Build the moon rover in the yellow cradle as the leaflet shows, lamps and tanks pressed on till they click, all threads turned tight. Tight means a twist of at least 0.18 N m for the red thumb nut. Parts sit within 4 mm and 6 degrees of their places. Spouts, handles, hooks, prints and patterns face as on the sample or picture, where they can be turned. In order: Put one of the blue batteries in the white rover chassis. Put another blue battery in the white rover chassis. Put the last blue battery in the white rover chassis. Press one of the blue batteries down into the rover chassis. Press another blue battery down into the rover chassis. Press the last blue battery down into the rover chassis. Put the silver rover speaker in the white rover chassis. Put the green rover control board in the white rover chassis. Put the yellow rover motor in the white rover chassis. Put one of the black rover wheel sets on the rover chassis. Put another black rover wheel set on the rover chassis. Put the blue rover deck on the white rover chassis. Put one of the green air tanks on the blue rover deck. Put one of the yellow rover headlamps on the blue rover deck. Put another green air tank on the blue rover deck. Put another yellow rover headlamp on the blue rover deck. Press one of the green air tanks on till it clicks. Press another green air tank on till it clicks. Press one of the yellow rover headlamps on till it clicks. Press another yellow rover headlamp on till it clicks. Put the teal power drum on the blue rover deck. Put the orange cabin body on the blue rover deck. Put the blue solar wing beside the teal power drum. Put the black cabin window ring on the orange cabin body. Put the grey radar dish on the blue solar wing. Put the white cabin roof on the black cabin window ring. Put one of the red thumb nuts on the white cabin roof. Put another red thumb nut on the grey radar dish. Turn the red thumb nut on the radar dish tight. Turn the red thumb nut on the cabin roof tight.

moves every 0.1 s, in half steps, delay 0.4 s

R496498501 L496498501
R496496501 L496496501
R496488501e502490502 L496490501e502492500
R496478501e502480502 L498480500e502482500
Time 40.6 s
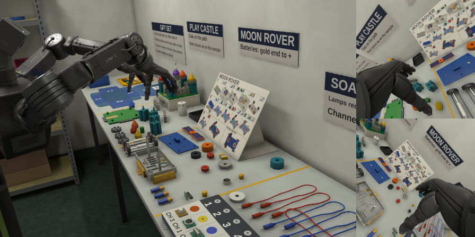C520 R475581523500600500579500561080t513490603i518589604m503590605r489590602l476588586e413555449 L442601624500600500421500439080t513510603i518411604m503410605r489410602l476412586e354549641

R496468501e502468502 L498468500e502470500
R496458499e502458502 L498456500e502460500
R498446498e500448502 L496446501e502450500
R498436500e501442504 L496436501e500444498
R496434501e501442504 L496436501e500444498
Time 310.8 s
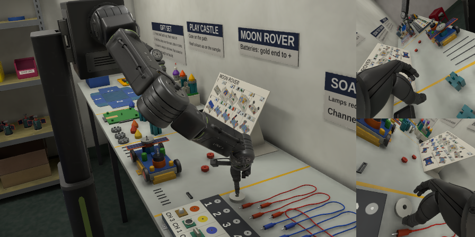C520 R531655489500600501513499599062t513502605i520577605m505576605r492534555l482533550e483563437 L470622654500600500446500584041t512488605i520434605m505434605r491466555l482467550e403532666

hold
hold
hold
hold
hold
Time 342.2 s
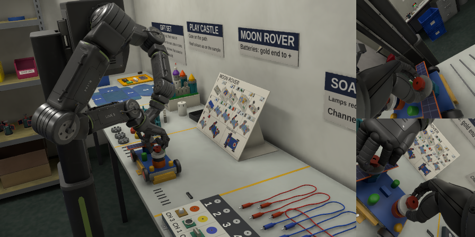C520 R465637536500600500586500551035t512515604i520563605m505563605r492534555l482533550e410577459 L454637568500600500581500559034t513485605i520437605m505437605r491465554l482467548e463551639

hold
R498498500500486500500 L496498501500484500500
R498496502500468500500 L494496501500466500500l500500501
R498496502500448500500e595514439 L494496499500444500500e447510542
R498496502500430500500 L496498499500426500500e424518553
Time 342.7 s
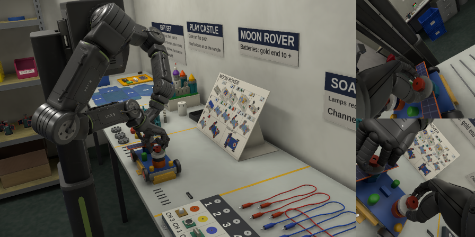C520 R465637536500600500586500551035t512515604i520563605m505563605r492534555l482533550e410577459 L453637568500600500581500559035t513485605i520437605m505437605r491466555l482467549e463551639

R498498500500410500500 L498500500500404500500
R500500500500392502500 L498500500500386500500
R500500498500382502500 L498498498498374498500
R501500494500376502500 L497498496498368498500
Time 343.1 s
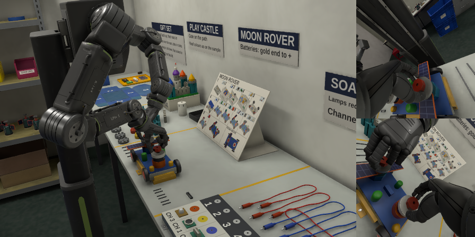C520 R465636537501600500571500570035t512515604i520563605m505563605r492534555l482533550e422579451 L453637568500600500562500578035t513485605i520437605m505437605r491466555l482467550e456553644

R501500492500376502500 L498498498498366498500
R501500492498376502500 L498498502500366498500
R501500494498376502500 L499498504500364498500
R501498496498376502500e626486563 L499500506502366498500
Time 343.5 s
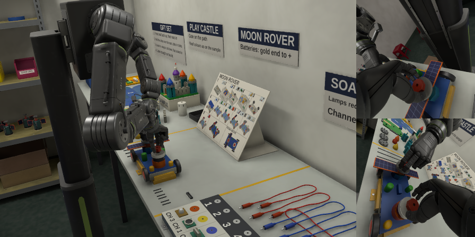C520 R465637538501600500514500599035t512515604i520563605m505563605r492534555l482533550e456579442 L453637568499600500499500600035t513485605i520437605m505437605r491466555l482467550e434560653

R502496498500374502500 L499500506501378496500
R500496500501376504500 L501498504501394496500t500497500i500503500m500503500
R500496502501388504500 L498498502501416496500t500495500i500505500m500505500
R500496502501402504500t500503500i500498500m500498500e558504581 L498498502502434498500t500495500i500505500
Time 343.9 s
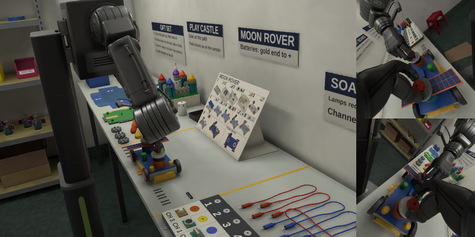C520 R465637537501600499447502585035t512515604i520563605m505563605r492534555l482533550e483574447 L452637568498600500430499572035t513485605i520437605m505437605r491466555l482467550e404571648

R500498502500422502500t500505500i500495500m500496500e554496573 L498500500502458498500t500495500i500505500m500505500
R500498500500438500500e549488564 L498500498502484500500i500501500m500501500
R500498500498462500500t500504500i500496500m500496500 L500500498502520500500t501492498i499503499m500503499r500500499l501500498
R500498500498486500500t500499500i500496500m500496500 L498500498500554500500t502485496i499506498m500505498r500500497
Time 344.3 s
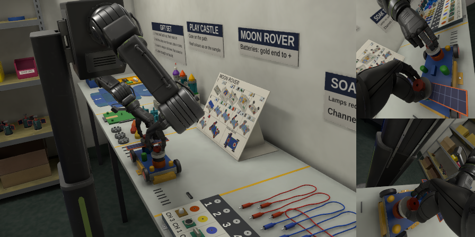C520 R465637537500600500406500535035t512515604i520563605m505562605r492534555l482533550e495575460 L453637568500600499404500527028t512482605i520441605m505441605r491466555l482467550e390578638

R498500500500522500500t500503500i499498500m500499500l501500500 L500500500500586500500t502484495i499507498m500506497e566458572
R498500498500558500500t500508498i499497499m500498499r500500498l501500498 L500500498500608500500t501484495i499508498m500507497l501500498
R498500498500594500500t501513497i499495499m500496499 L500500498500620500500r500500498
R499500496500618500500t502514497m500496499r500500497e434494402 L500498498500626500500r500500498l500500498
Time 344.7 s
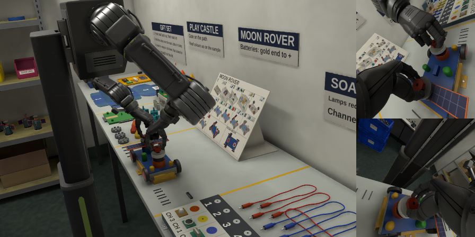C520 R465636537500600500400500509027t513519604i520559605m505559605r492534555l482533550e501574468 L453637568500600500405500530025t513480604i520441605m505442605r491466554l482467549e391578638

R497500496502632500500t503514497i499494499m500496499l501500498 L500498498498628500500r500500498l500500498
R497498496502638500500t503515496i499493498m500495498r500500498 L500498500498628500500r500500498e688422531
R495498497504640499500r500500498l500500498 L500498502498628500500
R496498499504640499500t504518495i499491498m500493498r500500498l500500498 L501498504500628500500i500504499m500504499r500499498l500499498e699420477
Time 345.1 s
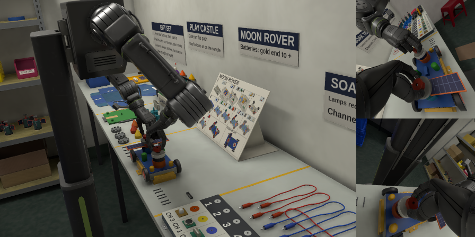C520 R465637537500600499414501550024t511521604i520558605m505557605r492534553l482533548e496573458 L453637568500600501442499582024t513479604i520443605m505443604r492467551l482467547e408570650

R496498499504640499500r500500498 L501498504502630502500
R496498501504642499500r500500498l500501498e289538480 L500498502502628502500
R496498501502644498500 L500498502500616502500
R496498499500642498500 L500496500498598502500t498484496i499506499r500499499l500499499
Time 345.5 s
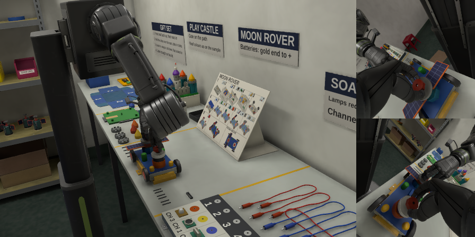C520 R465637537500600499475501597023t510521604i520557605m505556604r492534551l482533545e478574444 L452637568501600500512500599023t514480604i520444605m505444604r492466549l482466545e438558652

R495498497498628498500t507519495i499493498r500501499l500501499 L498496500498564502500
R497498496498608498500 L498498500498534500500
R497498496497572496500
R495498497497540496500 Lt497485496i499507498m500506498r500499499
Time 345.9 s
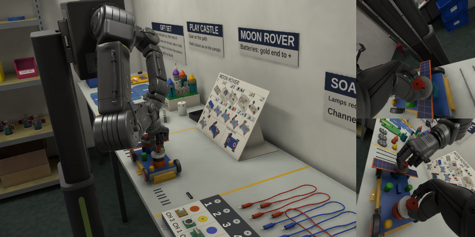C520 R465637537499600501551500586023t509520604i520556605m506556604r492534549l482534544e442580444 L453637568500600501571499571023t515479604i520442605m505443604r492466548l482465543e459552642

R496498499500516498500t507519495r500501499 Lt497488497i499506498m500505498
Lt497491498i499504499m500504499
Li499505499m500505499
Lt498488497
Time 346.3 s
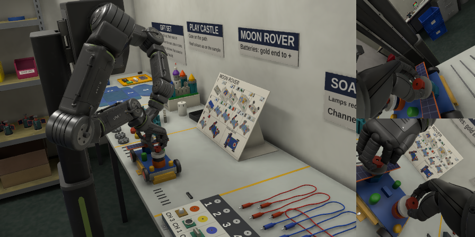C520 R465637537500600500585500552023t511521604i520557605m506556605r492535548l482535543e419580455 L453637569500600500580500560023t513478604i520442605m505442605r492465547l482465543e461552640

R498498500500496500500t502509498i499495499m499496499 L500498498500496500500t499494498i500503499m500503499
R498498500500488500500t499500500i500499500m500499500 L500498498500490500500t500499500i500500499m500500499
R498500500500482500500t500499500i500501500m500501500 L500498498500482500500t500501500i500499500m500499500
R498500500500478500500t500499500i500501500m501502500 L500498498500478500500t500502500i500498500m500498500
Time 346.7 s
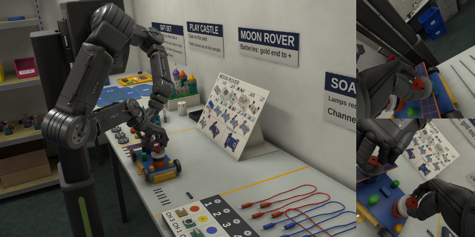C520 R465637536500600500586500550023t513522604i520558605m506557605r492535547l482535543e417580455 L453637568500600500580500559024t513479604i520442605m505442605r492464547l482465543e461552640

R496500501500466500500t500498500i500502500m500503500e558502468 L498500498500466500500t500502500i500498500m500498500
R498500500500448500500t500498500i500503500m500503500 L498500498500448500500t500503500i500497500m500497500
R498500500500422500500t500496500i500504500m500504500r500500502l500500502 L498500500500424500500t500502500m500498500
R498500500500398500500i500502500m500504500r500499503l500499503 L498500500500402500500t500502500r500500501l500500501
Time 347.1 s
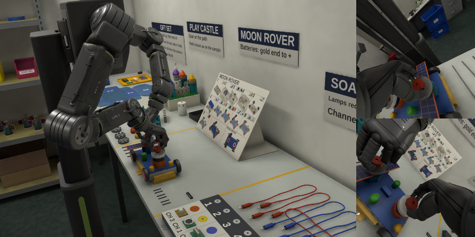C520 R465637537500600500582500557027t512519605i520559606m505558605r492535547l482535543e421580453 L453637568500600500575500566028t513481604i520440605m505440605r492464547l482465543e460552641

R500500498500382500500m500502500r500497504l500498505 L498500500500386500500r500502505l501502504
R501500496500376500500r500499505 L497498496498378500500m500499500r500501504l500501503
R501500494500372502500l500500503 L497498496498376498500r500501506l501502505
R501500494498372502500r500501503l501500501 L496498501498374498500
